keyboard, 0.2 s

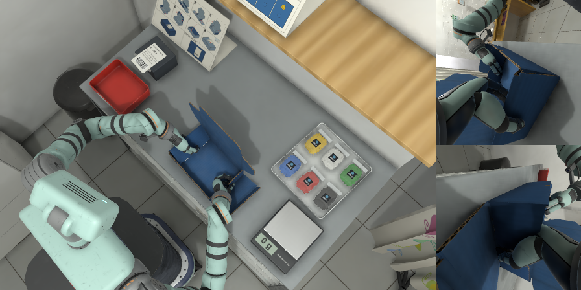R -2 1492 357, 60 71 38, -62 10 78, 0, tips 12 31 104, 18 40 105, 2 41 104. L -147 1461 497, 38 86 33, -66 1 75, 41, tips 12 -12 104, 18 -66 105, 4 -66 105. Base. Camera 1511, -3 95 32, 100 3 0

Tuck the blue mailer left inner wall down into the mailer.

L> f9 w1 i7 l3 x3
